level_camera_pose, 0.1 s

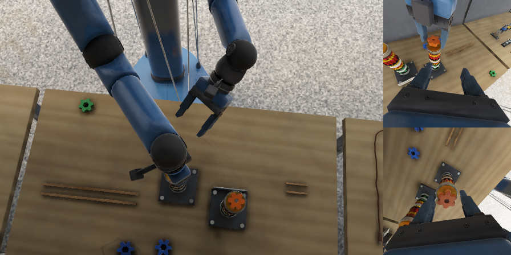R -55 963 179, 0 100 0, -54 0 84, 61. L -10 931 306, -55 62 -56, -71 0 70, 69. Base. Camera 1220, -1 95 30, 100 1 0
R486741295500600500446500584061 L497733326445562444429500570069 B500500500

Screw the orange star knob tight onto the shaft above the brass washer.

R486741295500600500413500550061
